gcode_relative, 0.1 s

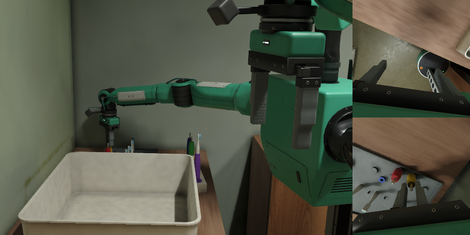R 545 -837 65, -1 0 -100, 35 -94 0, 18. L 431 488 474, 0 0 -100, 0 -100 0, 110. Base. Camera 685 968 606, -23 -95 -23, -97 23 2

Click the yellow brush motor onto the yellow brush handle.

T1 G91 G1 X0.0 Y0.0 Z0.0 A0.0 B0.0 C0.0 S0.2
